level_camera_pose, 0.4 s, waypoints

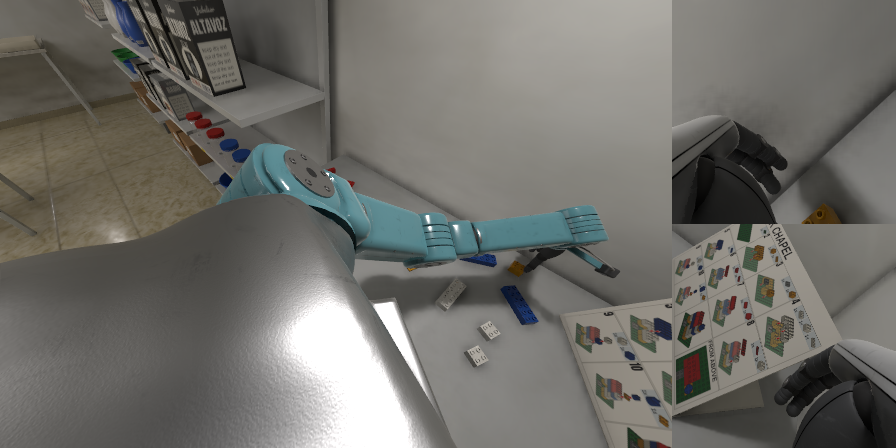R 449 346 -289, 0 100 0, 88 0 48, 51, tips 15 14 124, 21 80 125, 4 79 125. L 532 511 330, 0 100 0, -74 0 -68, 69, tips 18 -3 125, 19 -96 126, 4 -77 123. Base. Head 78 49. Camera 584, 0 75 66, 100 0 0
R612587178500600500588500548051t500500500i500500500m500500500 L633628333500600500426500432069t500500500i500500500m500500500 B500500500 E500500

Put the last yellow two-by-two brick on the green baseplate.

Rt500499500 L633628333500600500426500432096t497515498i505490499m502470503
